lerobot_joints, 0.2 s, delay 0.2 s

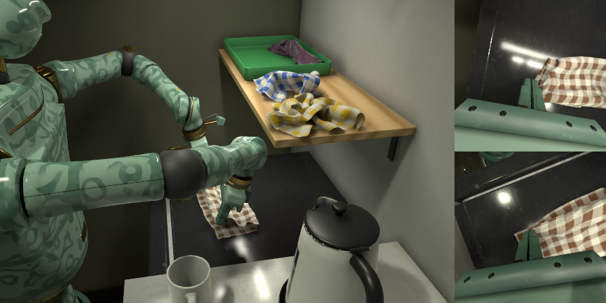R joints 96 -1 -114 56 -88 94 -150, 489 8 40, -33 5 -94, 14 99 1, 2. L joints 99 51 -109 112 91 -78 -91, 496 238 59, 26 0 -97, 1 -100 0, 2. Torso joints 324. Base. Camera 348 -768 679, 18 86 -48, 98 -21 -1
{"right_j1.pos": 95.6, "right_j2.pos": -1.0, "right_j3.pos": -113.7, "right_j4.pos": 55.8, "right_j5.pos": -88.2, "right_j6.pos": 94.3, "right_j7.pos": -150.0, "right_grip.pos": 2, "left_j1.pos": 98.8, "left_j2.pos": 50.6, "left_j3.pos": -109.3, "left_j4.pos": 111.6, "left_j5.pos": 91.4, "left_j6.pos": -78.1, "left_j7.pos": -90.5, "left_grip.pos": 2, "t1.pos": 324.3, "forward.pos": 0.0, "left.pos": 0.0, "turn_left.pos": 0.0}

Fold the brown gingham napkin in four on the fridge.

{"right_j1.pos": 95.6, "right_j2.pos": -0.9, "right_j3.pos": -113.8, "right_j4.pos": 56.1, "right_j5.pos": -88.3, "right_j6.pos": 94.2, "right_j7.pos": -149.8, "right_grip.pos": 1, "left_j1.pos": 98.6, "left_j2.pos": 51.0, "left_j3.pos": -109.3, "left_j4.pos": 112.0, "left_j5.pos": 90.8, "left_j6.pos": -77.9, "left_j7.pos": -90.8, "left_grip.pos": 2, "t1.pos": 324.3, "forward.pos": 0.2, "left.pos": 0.0, "turn_left.pos": 0.0}
